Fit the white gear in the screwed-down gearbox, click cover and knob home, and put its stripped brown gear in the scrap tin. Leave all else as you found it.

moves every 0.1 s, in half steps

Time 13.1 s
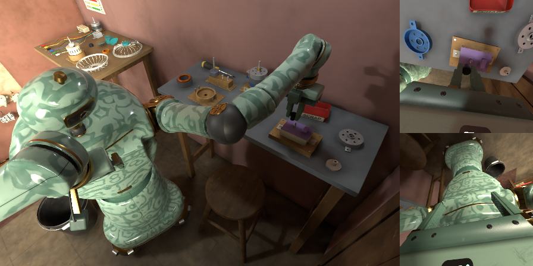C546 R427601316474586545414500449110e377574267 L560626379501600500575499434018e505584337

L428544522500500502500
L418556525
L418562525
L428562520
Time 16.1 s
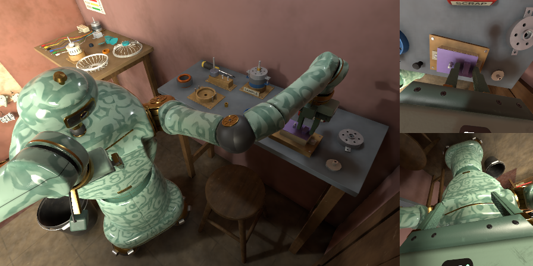C546 R427601316474586545414500449110e377574266 L571634372500600500575500434030e510593338

hold
hold
L500498500500500500470
hold
hold
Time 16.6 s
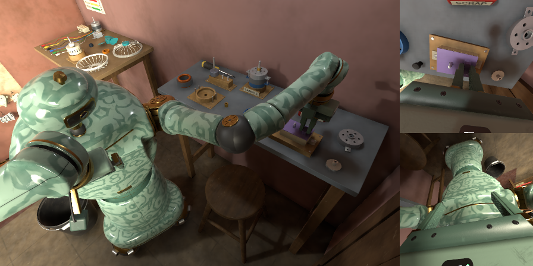C546 R427601316474586545414500449110e377574266 L571634372500600500575500434013e510593338

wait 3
L498490502
L498480502
L498464502
L498456502
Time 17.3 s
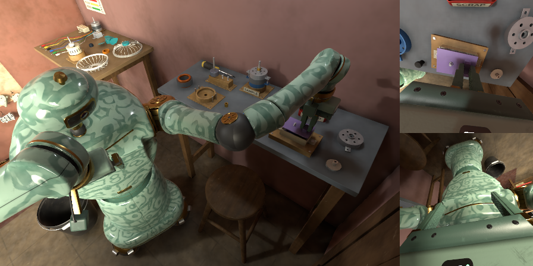C546 R427601316474586545414500449110e377574267 L571631372500600500575500434013e510591338

L500464502
L499474508
L493484533
L487492559
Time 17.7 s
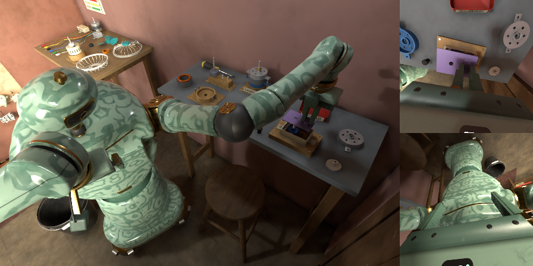C546 R427601316474586545414500449110e377574266 L571625375500600500575500434013e510586341

L483504580
L480518590
L480536594
L482548592
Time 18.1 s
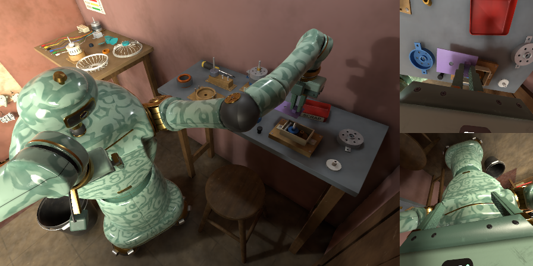C546 R427601316474586545414500449110e377574266 L567628394500600499575500434013e514585347

L483556582
L486558568
L490552547
L495542529
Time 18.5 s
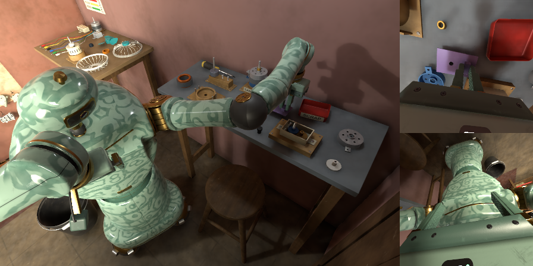C546 R427601316474586545414500449110e377574266 L565641408500600499575500434013e520590353

L497528512
L498514504502500500517
L498504500
L498502500500500500500
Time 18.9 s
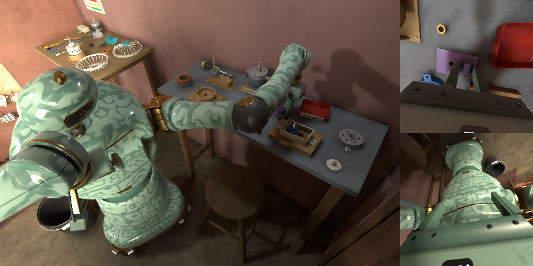C546 R427601316474586545414500449110e377574266 L564645410500600500575500434030e521593353

hold
hold
hold
L500480498
L499460490500500500494
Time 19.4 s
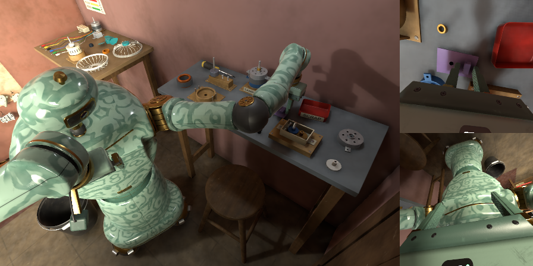C546 R427601316474586545414500449110e377574266 L564645410500600500575500434030e520592353

L499450468
L501450446
L501454426
L501458418
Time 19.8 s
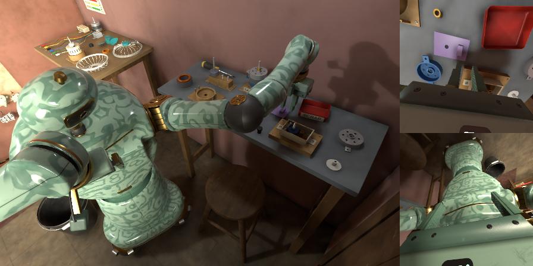C546 R427601316474586545414500449110e377574266 L564633399500600501575500434024e515587347

L499464416
L499472422498500500500
L500488438
L500506456
